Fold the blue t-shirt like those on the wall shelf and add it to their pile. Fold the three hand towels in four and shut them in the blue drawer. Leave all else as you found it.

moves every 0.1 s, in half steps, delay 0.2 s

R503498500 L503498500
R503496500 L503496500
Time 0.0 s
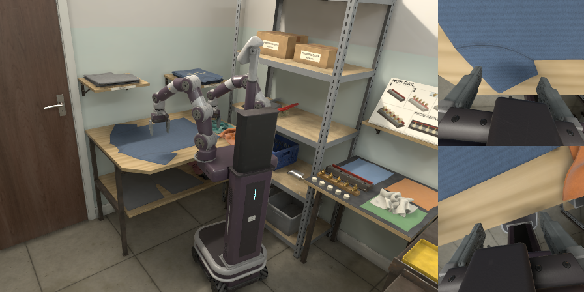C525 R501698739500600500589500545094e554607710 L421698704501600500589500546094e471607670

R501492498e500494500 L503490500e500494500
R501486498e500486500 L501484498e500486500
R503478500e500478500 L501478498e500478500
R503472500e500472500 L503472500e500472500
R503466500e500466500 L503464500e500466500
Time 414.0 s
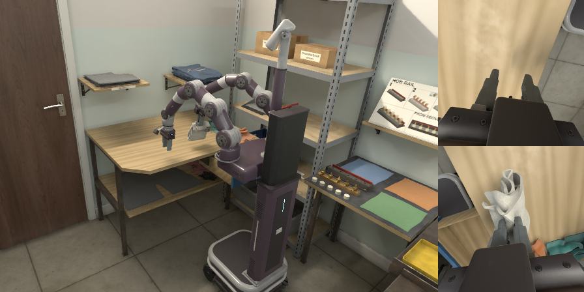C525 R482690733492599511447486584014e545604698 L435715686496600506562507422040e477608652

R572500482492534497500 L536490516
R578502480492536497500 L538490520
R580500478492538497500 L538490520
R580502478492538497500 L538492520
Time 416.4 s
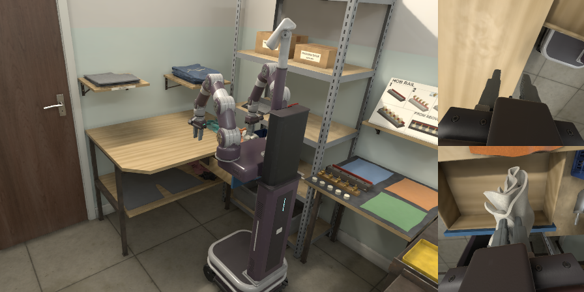C525 R572708742503600494573502568012e584592711 L482707712497600503573504431034e504601664

R548562529502510497500 L539498518500494497500
R537572524 L534498517500494497500
R529574521 L531498515
R521564515 L525498510500496500500
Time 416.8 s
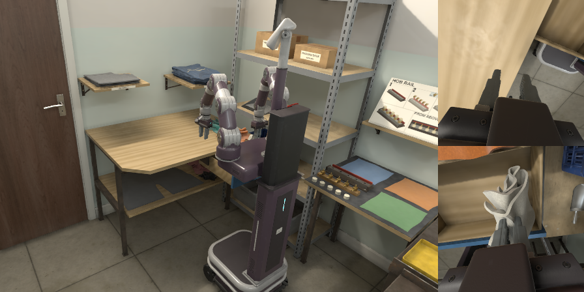C525 R584720748504600494578501562012e588602723 L490706717497600502576503435034e508602667

R515544510 L515498506
R508522503 L507498500
hold
R500498497500502500500
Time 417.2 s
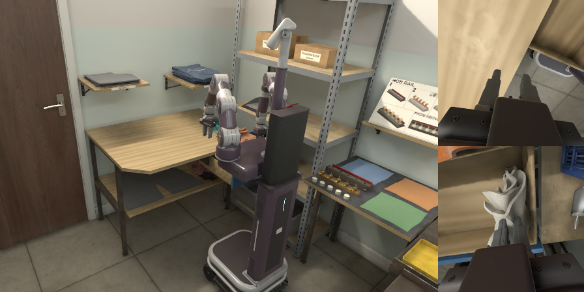C525 R588732752504600494578500562012e589610730 L495706719497600502577503436034e510602668

hold
hold
hold
hold
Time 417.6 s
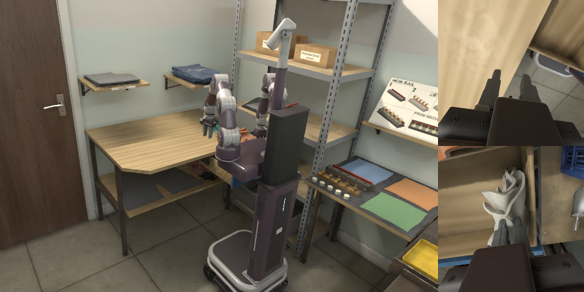C525 R588733752504600494578500562012e589610731 L495706719497600502577503436034e510602668

R497498498
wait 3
R500496497
R498502496
R496514495
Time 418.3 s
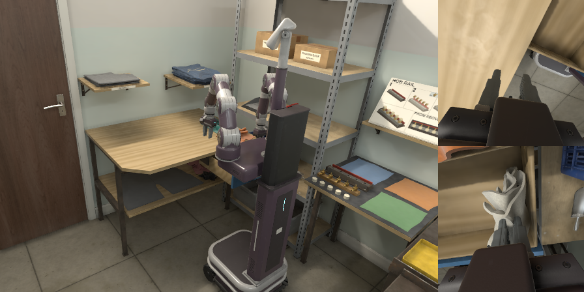C525 R587733752504600494578500562012e589610731 L495706719497600502577503436034e510602668

R493528493500502497500 L498500496
R488538489498502496500
R483540483497502498500
R478538479497502498500
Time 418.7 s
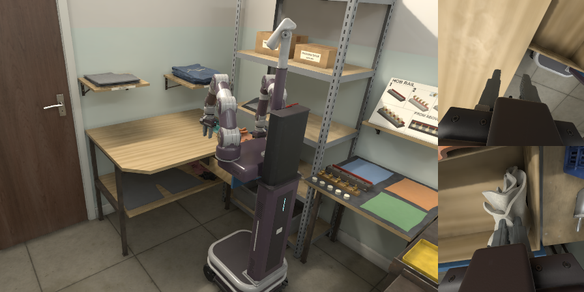C525 R586738751506600493578500562012e586615733 L495706719497600502577503436034e510602668

R475536477
R471534475498502499500
R470530473497502498500
R468528472
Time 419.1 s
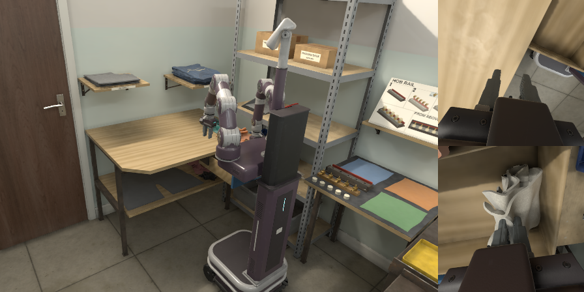C525 R581747746507599491579500562012e581622735 L495706719497600502577503436034e510602668

R467526471e462524505 Le499504502
R468524472
R475524477498500499500
R483526483
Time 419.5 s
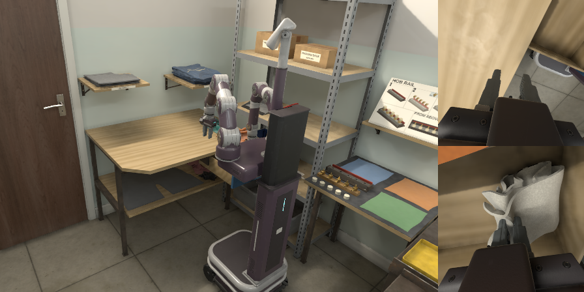C525 R574753741508599490579500562012e573627736 L495706719497600502577503436034e510602667

R490526490
R495526494 L501498498
R500526497
R501524498
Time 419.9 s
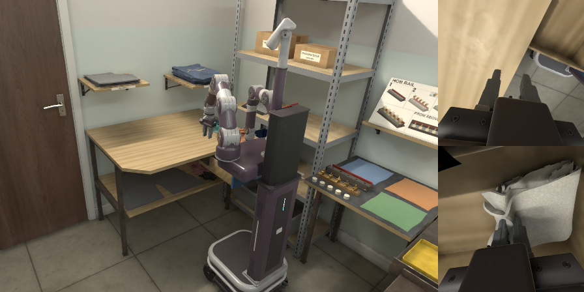C525 R571759739509599489578500562012e569633736 L495706719497600502577503436034e510602667

R503520500
R503514500
R501510498
R500504500500502500500
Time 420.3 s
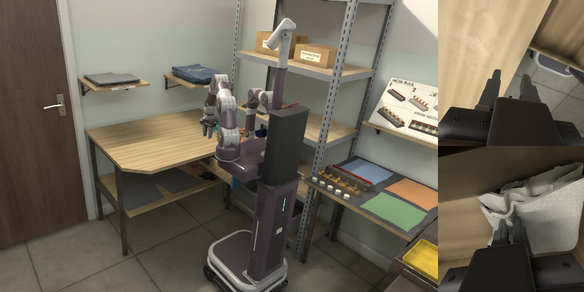C525 R571763739509599489578500562012e569637737 L495706719497600502577503436034e510602667

hold
hold
R501504498500500500509
hold
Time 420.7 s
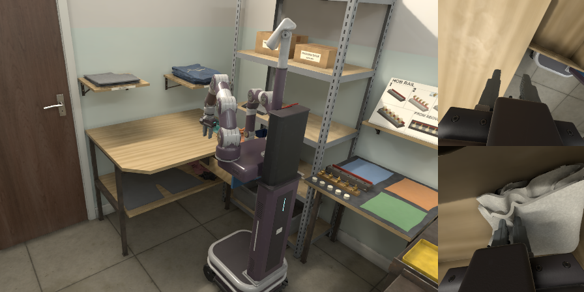C525 R571763739508599489579500562012e570637738 L495706719497600502577503436034e510602667

R501504498500500500510
R498504496500500500508
R495504494500500500517
R493504493
R493502493500500500508
R493502493
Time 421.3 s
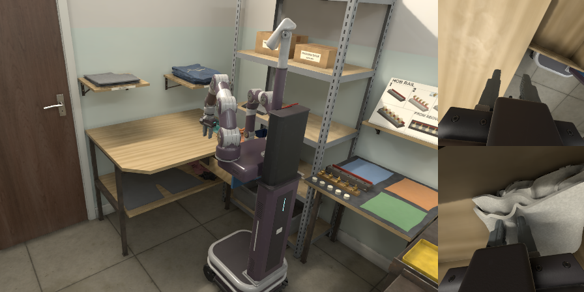C525 R571764738508599489578500562029e569638737 L495706719497600502577503436034e510602667

R494502491500500500509
R493502490
R493500490500500500508
R493500490
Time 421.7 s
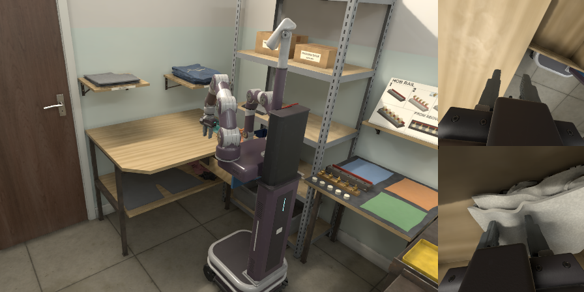C525 R569764737508599490578500562046e567638736 L495706719497600502577503436034e510602667

R494502491
R496500492
R499496494
R501482496
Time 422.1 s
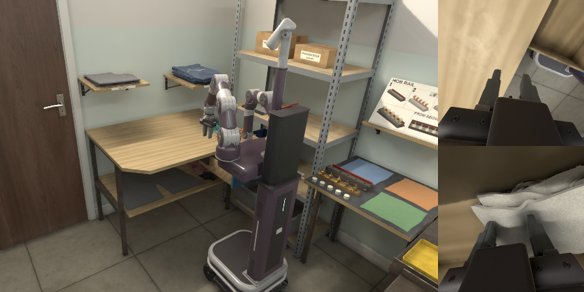C525 R568764736509599490579500562054e566638735 L495706719497600502577503436034e510602667

R501466496
R501450498502500501500
R504440501503500502500
R507428507503500502500
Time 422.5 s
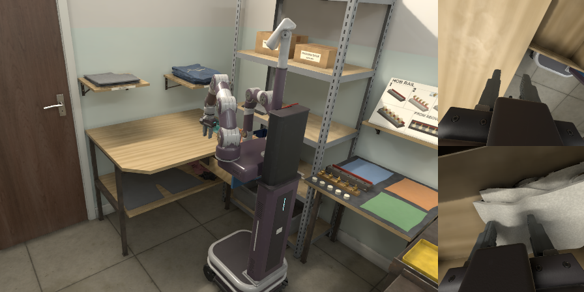C525 R567759736508599490579500562054e566631734 L495706719497600502577503436034e510602667

R511418513503500502500
R513412517
R513418517502500501500
R509446509
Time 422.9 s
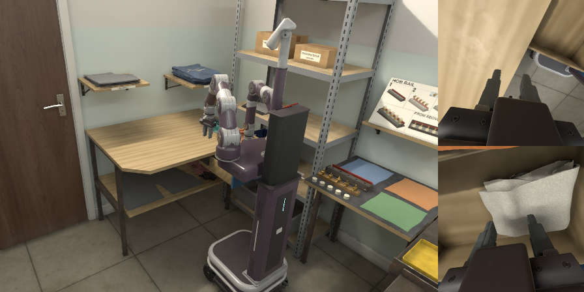C525 R569744738506600493579500562054e572616729 L495706719497600502577503436034e510602667

R503480502500500500500
R500496500
hold
R500496500 L501498498501498498500
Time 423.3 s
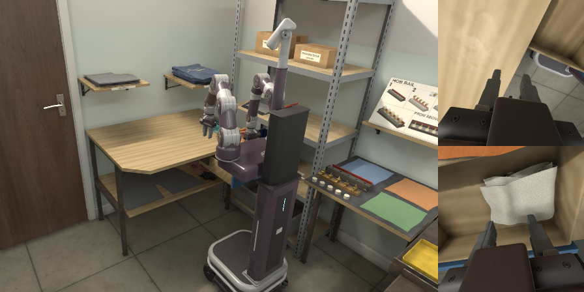C525 R570735740506600493579500562054e574610727 L495706719497600502577503436034e510602667

R505480506502500501500 L508498503501492498500
R512460518503500502493 L517500510501486498500
R518440530502500504500 L527500517501478496500
R521428540502500504488 L534502522500470493500
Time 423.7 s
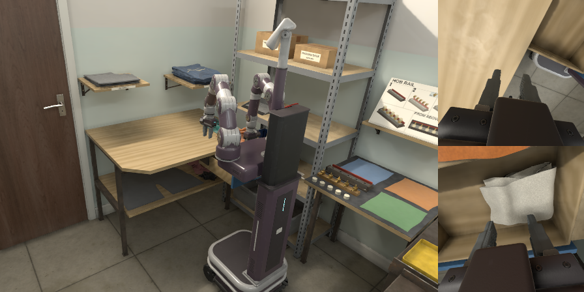C525 R571732741505600494578500562054e577607725 L496706720498600502580503439034e511603668

R520424544503500502500 L536502526500468493500
R517430544503500502500 L536504526502466494500
R511442547503500502500 L536504526501466496500
R506454551503500502496 L536506526501464496500
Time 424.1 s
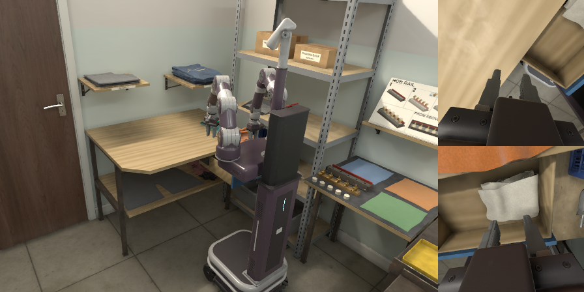C525 R575718750502600496578500562042e584598720 L503707725502600502591499458034e513605671

R500464554503500502500 L536508528501464496500
R498472555503500502500 L536510528501464496500
R496474554504500501500 L536508528501464496500
R495474555506500502497 L537508527501462496500
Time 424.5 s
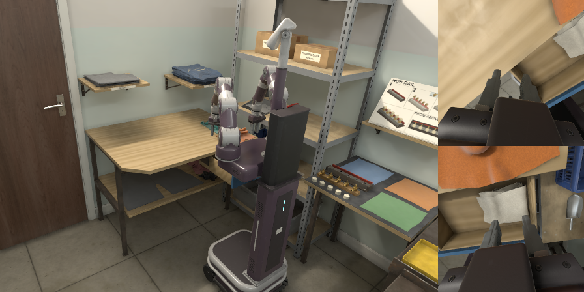C525 R576709761500600498578501562038e586597720 L510709731503600503598497483034e517609676

R495474555 L537508527501464496500
R494476553505500503500 L539510528502464497500
R493480547 L540512531502464497500
R493484544503500502500 L541516529501462496500
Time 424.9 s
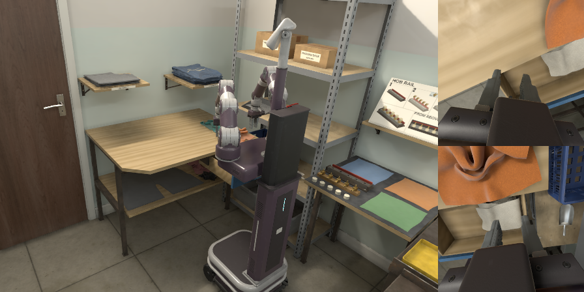C525 R575704773499600501578500562035e587598724 L518711738505600504599495510034e520613679

R492492539503500502500 L540520531501464496500
R490494535505500503500 L541524532500464497500
R490496532 L544524534500464497500
R489498529503500502500 L544524531501464496500
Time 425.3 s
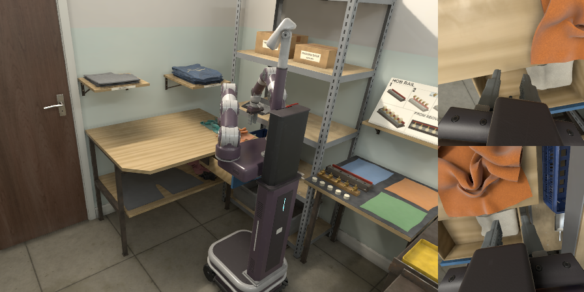C525 R574701783497600503578501562035e586601727 L527715745506600505593493536034e525621684

R491498523504500501500 L533520526501472496500
R494498515 L523514516500480497500
R497496505502500501500 L510506507501490498500
R498498499 L503500500
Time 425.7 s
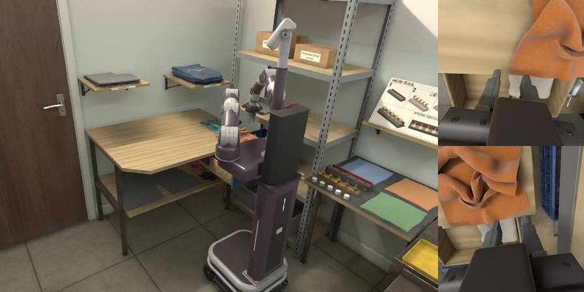C525 R572701789496600505578500562035e586604730 L534720752507600505582492557034e528629688

L500498497
hold
L500502497
L503522500500496500500
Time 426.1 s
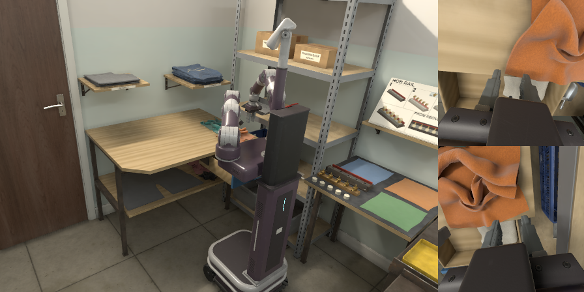C525 R571701789495600505578501562035e586604730 L535721752507600506580491559034e529629688

L504544501500494500500
L504548501501494498500
L503540500501498498497
L501528498501498498500
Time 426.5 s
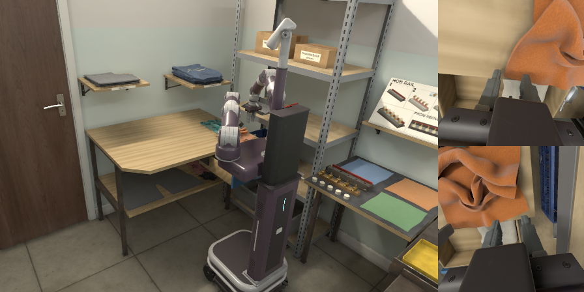C525 R571701789495600505578501562035e586604730 L536727753507600505579491561034e529634690

L501516498501500498493
L501508498
L501502498502500501493
L503500500
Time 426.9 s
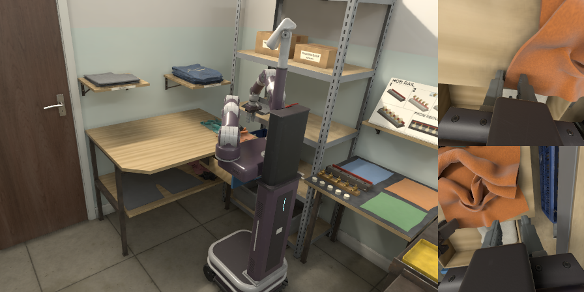C525 R571701789495600505578501562035e586604730 L536733753508600506578490562026e529638691

L503500500500500500495
hold
L503500500499500502494
hold
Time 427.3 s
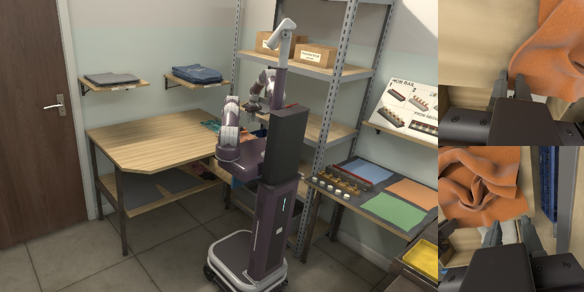C525 R571701789495600505578501562035e586604730 L537733753508600506578490562015e529638691

L504502498499500502497
L504502498499500502500
L502504497496500502500
L502502497
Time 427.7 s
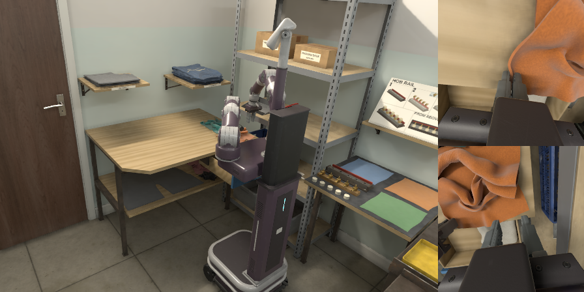C525 R571701789495600505578501562035e586604730 L537732754506600506578491562006e530639691

L502502497499500502500
L502502497
hold
hold
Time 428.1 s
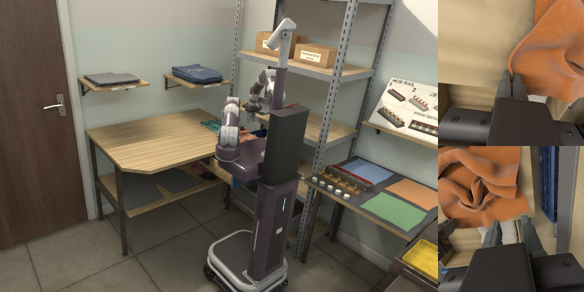C525 R571701789495600505578501562035e586604730 L538732754505600505578493562006e531639691

hold
hold
L499490492499502502500
L495476489
R497496498500498500500 L490462483499506502500
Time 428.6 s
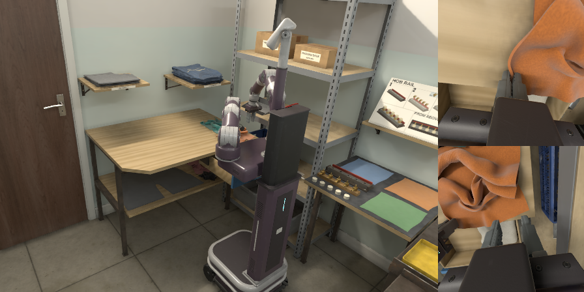C525 R571701789495600505578501562035e586604730 L538732754505600504579494562005e531639691

R492496497503494500500 L480454476499510502495
R483498500503488500500 L472452467499518504500
R474500501503482500500 L464454462501524506500
R468500504503474500500 L457456454500530507500
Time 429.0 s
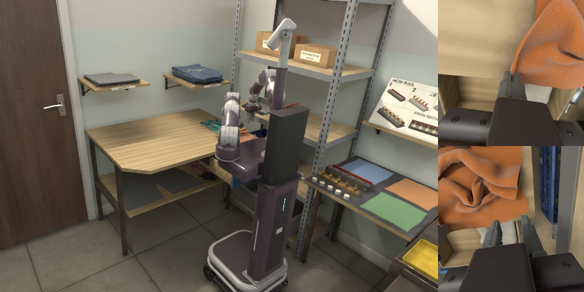C525 R570701790495600506576500566035e585604730 L534723750503600504583495556002e529629688

R462500505506470499500 L452458451500534507500
R459502503506470499500 L450462450499536509500
R456502500506470499500 L450464450499534509500
R452504498504468501500 L453472452500532507500
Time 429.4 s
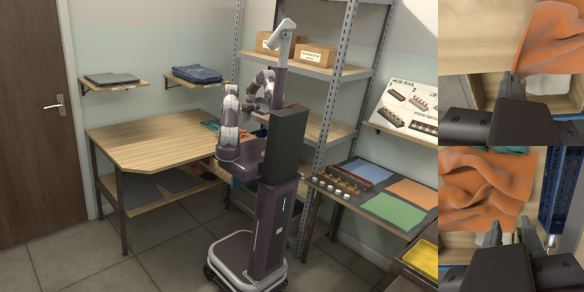C525 R562702791495600507561497579035e581606731 L525715740500600504594499535002e525616681

R447506494506466499500 L455480456499532504500
R443508494506466499500 L457486457498530503500
R440508491507464500500 L457490460498528503500
R438508490507464500500 L459494461498528503500
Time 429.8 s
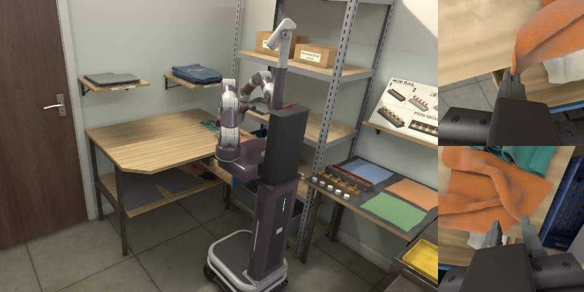C525 R551704790494599509540494592035e575608731 L515711731497600505599502513002e521608675

R439508489506464499500 L459494461499528502500
R439510489506466499500 L460494459499528502500
R438510487506464499500 L459494461499528502500
R438508487507464500500 L459494461498526503500
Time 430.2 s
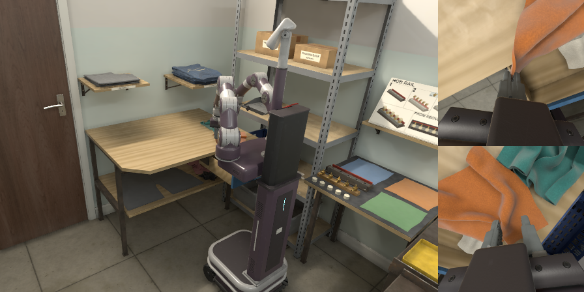C525 R538706789492599511515490598035e569611730 L507710724497600505600503493002e516604670

R441508490507466500500 L461494462498526503500
R453506491506472499500 L469494468499522502500
R466504493503480500500 L479496478499514502500
R483500496 L489498487499506502500
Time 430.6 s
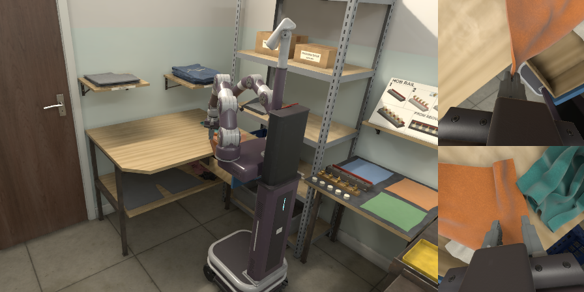C525 R526708787490599513490486599035e563614729 L499709716497600504597504475002e513601666

R495498497502498501500
R501498498 L501498498500502500500
hold
hold
